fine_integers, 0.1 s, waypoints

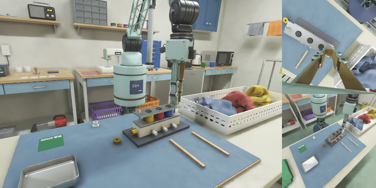R 749 -130 149, 0 0 -100, -47 88 0, 27. Base. Camera 1240 -587 354, -83 47 -29, 49 87 3
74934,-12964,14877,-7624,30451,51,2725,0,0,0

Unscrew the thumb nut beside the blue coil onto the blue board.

74861,-12925,15047,-14802,27681,53,2454,-1,57,-1
